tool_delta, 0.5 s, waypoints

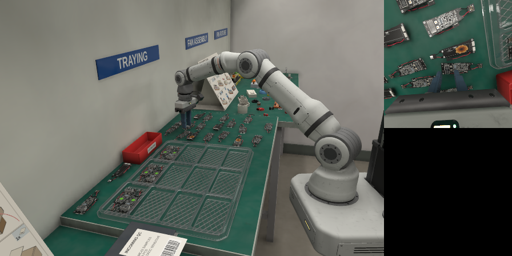R -43 488 1341, 0 100 -1, -54 0 -84, 30. Base. Camera 1410, -1 35 94, 100 3 0

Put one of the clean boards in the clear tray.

R504496534500500500500 B500500500
